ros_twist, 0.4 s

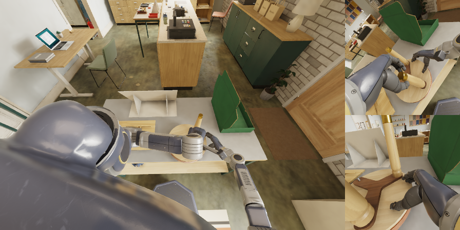R 480 30 76, -17 69 -70, 91 38 16, 83, tips 22 -1 125, 21 98 126, 4 98 125, -9 99 121, -28 99 105. L 378 54 259, 1 -2 -100, -99 -14 0, 32, tips 15 -23 125, 24 -70 125, 7 -70 125, -10 -40 66, -22 -39 59. Base. Head 32 54. Camera 116 39 828, 49 31 -82, 53 -85 -1

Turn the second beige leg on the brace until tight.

right_twist: {linear: {x: 0.000, y: 0.000, z: 0.000}, angular: {x: 0.00, y: 0.00, z: 0.00}}
right_gripper: {position: 0.086}
right_thumb: {thumb_x: 0.000, thumb_y: 0.000, thumb_z: 0.000}
right_index: {index_x: 0.000, index_y: 0.000, index_z: 0.000}
right_middle: {middle_x: 0.000, middle_y: 0.000, middle_z: 0.000}
right_ring: {ring_x: 0.000, ring_y: 0.000, ring_z: 0.000}
right_little: {little_x: 0.000, little_y: 0.000, little_z: 0.000}
left_twist: {linear: {x: -0.001, y: 0.000, z: 0.001}, angular: {x: 0.00, y: 0.00, z: 0.19}}
left_gripper: {position: 0.032}
left_thumb: {thumb_x: 0.000, thumb_y: 0.000, thumb_z: 0.000}
left_index: {index_x: 0.000, index_y: 0.000, index_z: 0.000}
left_middle: {middle_x: 0.000, middle_y: 0.000, middle_z: 0.000}
left_ring: {ring_x: 0.000, ring_y: 0.000, ring_z: 0.000}
left_little: {little_x: 0.000, little_y: 0.000, little_z: 0.000}
cmd_vel: {linear: {x: 0.000, y: 0.000}, angular: {z: 0.000}}
head: {pan: 0.00, tilt: 0.00}
